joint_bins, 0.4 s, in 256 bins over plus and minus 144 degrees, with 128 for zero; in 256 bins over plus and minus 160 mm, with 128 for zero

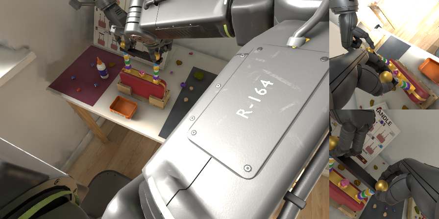R joints 111 22 -121 109 61 -60 96, 530 -34 255, 0 -1 -100, 100 5 0, 17, tips 13 26 104, 20 56 105, 5 55 104, -8 33 52, -17 33 47. L joints 93 36 -101 83 126 -61 -63, 532 88 254, 0 2 -100, 15 99 2, 18, tips 12 -24 104, 20 -54 105, 5 -55 104, -8 -34 53, -17 -33 48. Torso joints 788. Base. Camera 149 -220 644, 47 17 -87, 41 -91 4

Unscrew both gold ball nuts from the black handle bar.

127 133 127 121 157 149 67 6 128 129 128 128 128 128 128 127 128 128 128 127 128 129 126 142 128 110 143 97 147 192 5 129 124 126 128 131 127 128 131 127 127 128 126 128 128 126 127 128 128 128
